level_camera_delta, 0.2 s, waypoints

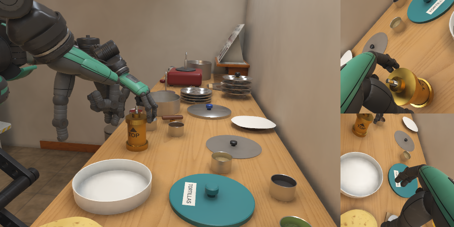R -133 160 419, -1 100 -1, 62 1 78, 80, tips 15 -1 124, 24 95 125, 6 95 125, -10 40 66, -21 39 59. L -104 278 808, 0 100 2, -95 -1 31, 84, tips 15 3 124, 23 -96 126, 6 -96 125, -10 -40 66, -21 -39 60. Base. Camera 384, 1 31 95, 100 -2 0

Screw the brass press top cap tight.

R500500500500500500501t499500500i500500500r500500500l500500500 L501500499501447499501t499500500i500499500m500500500r500500500l500500500 B500500500
